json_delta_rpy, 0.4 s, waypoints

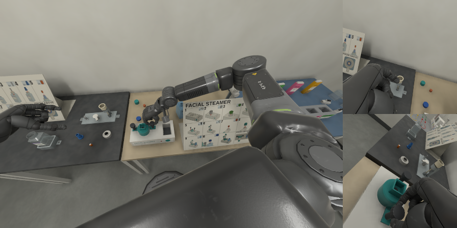R 411 -56 127, -1 0 -100, 36 93 -1, 11, tips 14 28 124, 16 65 126, 6 44 66, -10 41 58, -21 40 53. L 405 239 369, 18 -69 -70, -97 -25 0, 54, tips 16 0 125, 15 -93 126, 6 -44 74, -10 -40 66, -22 -39 59. Base. Head -23 54. Camera 60 -26 689, 53 -23 -81, -39 -92 0

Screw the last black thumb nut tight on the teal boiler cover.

{"right": {"position": {"x": -0.1, "y": -1.0, "z": -0.1}, "rotation": {"roll": 0.0, "pitch": -0.2, "yaw": -36.8}, "grip": 0.00, "thumb": {"thumb_x": 3.3, "thumb_y": 17.9, "thumb_z": -5.1}, "index": {"index_x": 2.7, "index_y": -20.8, "index_z": -7.0}, "middle": {"middle_x": 0.0, "middle_y": 0.0, "middle_z": -3.0}, "ring": {"ring_x": -0.1, "ring_y": 0.8, "ring_z": -1.5}, "little": {"little_x": 0.0, "little_y": 1.0, "little_z": -2.0}}, "left": {"position": {"x": -0.2, "y": -0.9, "z": 0.2}, "thumb": {"thumb_x": 0.0, "thumb_y": 0.3, "thumb_z": 0.0}, "index": {"index_x": 0.0, "index_y": 0.2, "index_z": 0.0}, "middle": {"middle_x": 0.0, "middle_y": 0.0, "middle_z": 0.1}, "ring": {"ring_x": -0.1, "ring_y": 0.1, "ring_z": -0.5}, "little": {"little_x": 0.2, "little_y": 0.0, "little_z": 0.0}}, "base": {"forward": 0.1, "left": -0.2, "turn_left": 0.0}, "head": {"pan": 0.0, "tilt": -0.1}}
